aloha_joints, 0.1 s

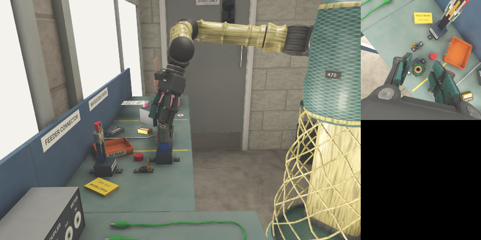R joints 103 55 74 107 75 70 60, 815 -285 167, 40 -3 -92, -7 -100 0, 52. Torso joints 689. Base. Camera 1304 413 449, -60 -73 -33, -77 64 -3
[1.793, 0.956, 1.291, 1.869, 1.308, 1.215, 1.045, 0.46, 0.689, 0.000, 0.000, 0.000]

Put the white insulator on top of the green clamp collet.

[1.826, 1.021, 1.285, 1.944, 1.307, 1.249, 1.082, 0.46, 0.689, 0.000, 0.000, 0.000]
